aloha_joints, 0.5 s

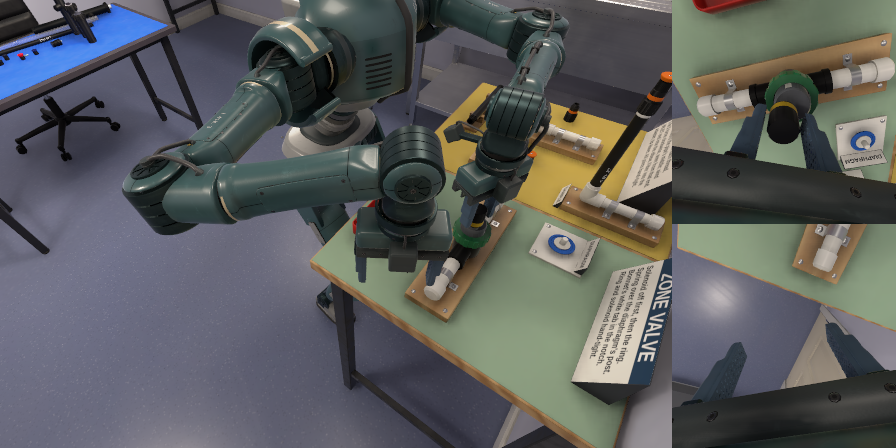R joints 97 76 -82 111 -83 103 90, 391 -373 182, 0 0 -100, 82 58 0, 86. L joints 91 -14 -83 65 88 -96 -124, 419 -155 135, 0 1 -100, 40 92 1, 38. Torso joints 383. Base. Camera 522 -623 638, -44 45 -77, 76 65 -6
[1.583, -0.248, -1.457, 1.143, 1.534, -1.682, -2.162, 0.35, 1.695, 1.332, -1.435, 1.933, -1.448, 1.801, 1.573, 0.78, 0.383, 0.000, 0.000, 0.000]

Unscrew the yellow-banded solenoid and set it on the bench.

[1.583, -0.248, -1.456, 1.143, 1.533, -1.682, -2.137, 0.00, 1.695, 1.331, -1.435, 1.933, -1.448, 1.801, 1.574, 0.78, 0.383, 0.000, 0.000, 0.000]
